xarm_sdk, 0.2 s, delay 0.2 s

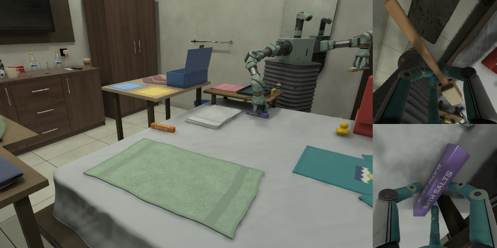R 312 -611 35, -14 29 -95, -41 85 32, 63, tips 0 -40 146, 34 20 147, -34 20 147. L 458 231 317, 0 0 -100, 100 0 0, 11, tips 0 18 146, 5 -10 142, -6 -10 142. Base. Camera 1578 -1807 597, -84 40 -37, 43 90 0
right.set_servo_cartesian([312.1, -611.4, 34.8, 161.1, 0.2, -154.5])
right.set_gripper_position(375)
right.move_thumb(0.0, -39.5, 146.2)
right.move_index(34.0, 19.8, 146.6)
right.move_middle(-33.9, 19.8, 146.6)
left.set_servo_cartesian([458.5, 231.1, 316.7, 180.0, -0.1, 90.0])
left.set_gripper_position(64)
left.move_thumb(0.0, 18.2, 145.8)
left.move_index(4.9, -9.6, 142.2)
left.move_middle(-5.5, -9.6, 142.0)
base.move(0.0, 0.0, 0.0)

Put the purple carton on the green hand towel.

right.set_servo_cartesian([311.4, -608.5, 23.4, 161.0, 0.1, -154.4])
right.set_gripper_position(198)
right.move_thumb(0.0, -25.4, 145.3)
right.move_index(20.5, 11.7, 145.3)
right.move_middle(-20.5, 11.8, 145.3)
left.set_servo_cartesian([458.5, 230.9, 316.8, 179.9, 0.0, 90.0])
left.set_gripper_position(98)
left.move_thumb(0.0, -10.9, 128.8)
left.move_index(-17.0, 9.5, 121.3)
left.move_middle(15.5, 9.4, 122.0)
